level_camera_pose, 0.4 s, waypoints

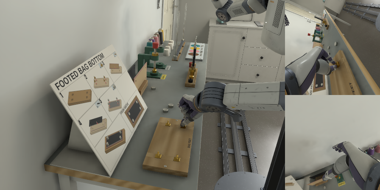R 119 56 1393, -53 57 -62, -71 11 70, 96, tips 15 -12 123, 21 106 124, 4 106 125, -13 107 122, -28 104 102. L 155 475 777, -45 87 19, -20 11 -97, 0, tips 15 -38 124, 16 -54 126, 6 -43 71, -10 -41 63, -21 -39 58. Base. Camera 515, 1 43 90, 100 -2 0
R530514598447557438429511570096t500500500i500500500m500500500r500500500l500500500 L539619444455587519480511403000t500500500i500500500m500500500r500500500l500500500 B500500500

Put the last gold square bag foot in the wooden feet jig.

L539619444452585520479511403000t500498500i501503500m500500501
